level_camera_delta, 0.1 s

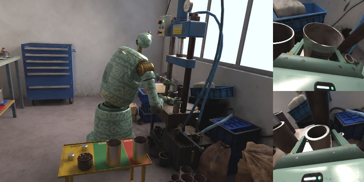R 435 575 1701, 88 20 42, 43 -1 -90, 87. L 436 469 1932, 92 27 -29, -26 -15 -96, 83. Base. Camera 1141, 1 28 96, 100 -5 0

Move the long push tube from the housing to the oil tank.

R499502500500500500499 L498503497513499497490 B500500500
